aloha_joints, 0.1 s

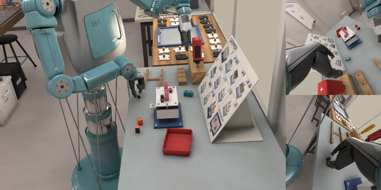R joints 17 18 -64 105 37 -62 -28, 236 46 832, 0 0 -100, 1 100 0, 15, tips 16 26 125, 15 68 125, 7 43 74. L joints 15 48 -11 124 65 -79 -15, 393 242 1018, 0 0 -100, -64 77 0, 37, tips 15 -11 124, 15 -82 126, 6 -44 75. Torso joints 411. Base. Camera 1004 -1034 1599, -49 71 -51, 85 52 -9
[0.259, 0.833, -0.193, 2.156, 1.133, -1.371, -0.260, 0.38, 0.015, -0.011, 0.124, 0.015, -0.082, 0.126, 0.006, -0.044, 0.075, 0.305, 0.312, -1.115, 1.840, 0.647, -1.078, -0.483, 0.15, 0.016, 0.026, 0.125, 0.015, 0.068, 0.125, 0.007, 0.043, 0.074, 0.411, 0.000, 0.000, 0.000]

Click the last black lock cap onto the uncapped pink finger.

[0.259, 0.833, -0.193, 2.156, 1.134, -1.371, -0.261, 0.39, 0.015, -0.012, 0.124, 0.015, -0.083, 0.126, 0.006, -0.044, 0.075, 0.302, 0.300, -1.122, 1.788, 0.649, -1.040, -0.506, 0.15, 0.015, 0.026, 0.125, 0.015, 0.067, 0.125, 0.007, 0.043, 0.073, 0.411, 0.000, 0.000, 0.000]
